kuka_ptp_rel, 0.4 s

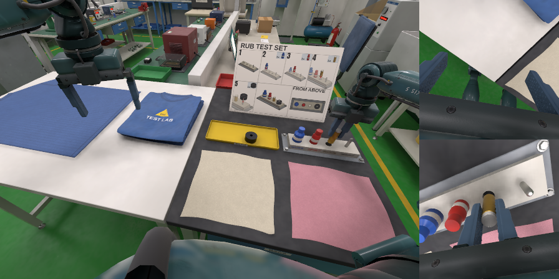R joints 84 78 -90 76 -90 84 -147, 434 -557 879, 1 0 -100, -58 -82 0, 19. L joints 108 27 -93 80 -74 97 -125, 510 119 1049, 0 0 -100, 0 -100 0, 110. Torso joints 348. Base. Camera 109 -21 1280, 70 -18 -69, -25 -97 0

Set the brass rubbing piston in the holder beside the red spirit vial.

R: PTP_REL {A1 -0.47, A2 -0.14, A3 -0.14, A4 0.10, A5 0.02, A6 -0.61, A7 0.23}
R: GRIP(9.3)
